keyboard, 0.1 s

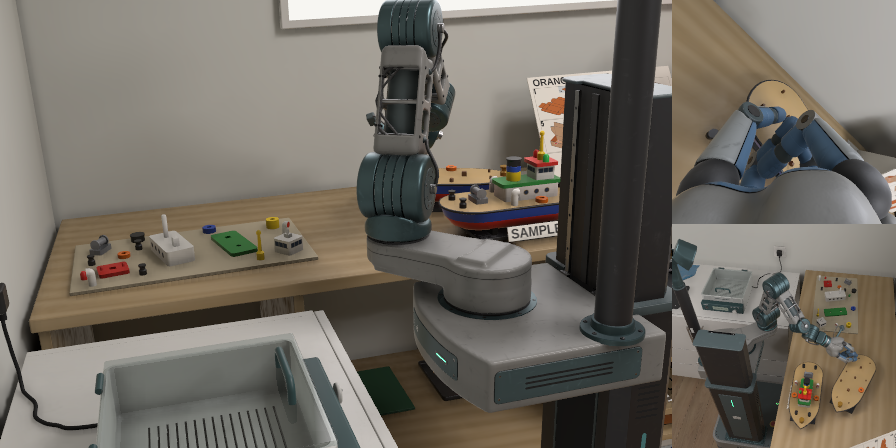R 115 437 1696, -15 49 86, 98 0 18, 0, tips 0 -9 157, -23 0 97, 0 10 158, 14 0 130. Base. Camera 557, -1 32 95, 100 4 0

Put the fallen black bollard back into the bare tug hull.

> s1 i3 j1 x1
